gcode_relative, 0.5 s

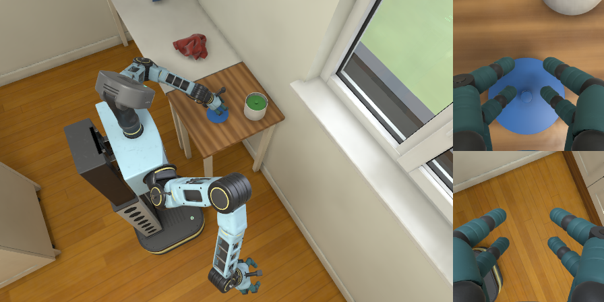R 224 -584 960, 49 -18 -85, -34 -94 1, 45, tips 19 -31 131, 19 30 131, -19 31 131, -19 -31 131. L 497 192 861, 54 -1 -84, -1 -100 0, 28, tips 19 23 132, 19 -22 131, -19 -22 131, -19 22 131. Base. Camera 78 -566 2125, 23 37 -90, 89 -46 4

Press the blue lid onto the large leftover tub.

T1 G91 G1 X0.0 Y0.0 Z0.0 A0.0 B0.0 C0.0 S44.7
T2 G91 G1 X-2.3 Y0.8 Z-5.7 A0.0 B0.0 C0.0 S28.6
